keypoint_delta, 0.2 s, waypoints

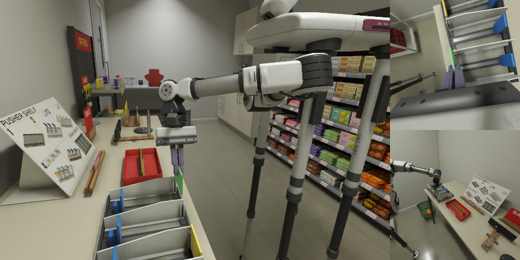R -39 288 531, 11 90 -41, -97 0 -26, 3. Base. Camera 404, 1 30 95, 100 -3 0

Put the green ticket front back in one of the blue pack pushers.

R499505498496500499504500501 B500500500
